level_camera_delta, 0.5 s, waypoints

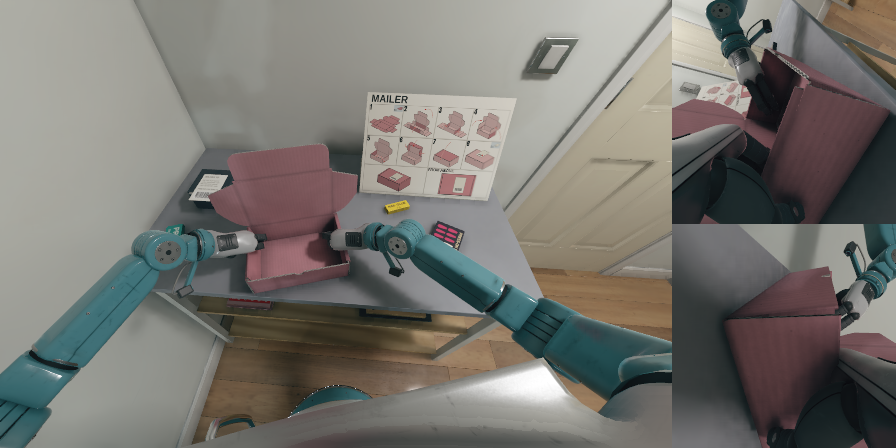R 7 558 397, -18 73 66, -98 -11 -14, 4, tips 12 37 122, 20 55 123, 5 58 123. L -221 536 351, -4 86 51, -96 11 -25, 9, tips 15 -36 123, 20 -60 124, 4 -60 125. Base. Camera 581, 0 78 62, 100 0 0

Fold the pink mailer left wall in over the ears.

R501519499503500499496t505515495i500492497m500497499 L500523501519498505491t503483494i500510496m501505498 B500500500
